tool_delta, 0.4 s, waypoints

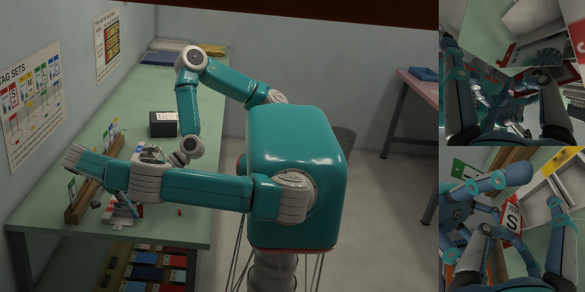R -184 723 1034, -70 63 -34, 68 74 -2, 0, tips 0 -6 112, 75 0 121, 0 6 111, -75 0 121. L -186 709 1017, 71 64 29, -68 73 5, 13, tips 0 13 111, 95 0 110, 0 -13 111, -96 0 108. Base. Camera 788, 4 46 89, 100 -8 0

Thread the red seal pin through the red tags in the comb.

R500500500500500500500t500507494i500500500m500490491r499500500 L501503517500500500501t500500499i501500499m500499500r500500500 B500500500
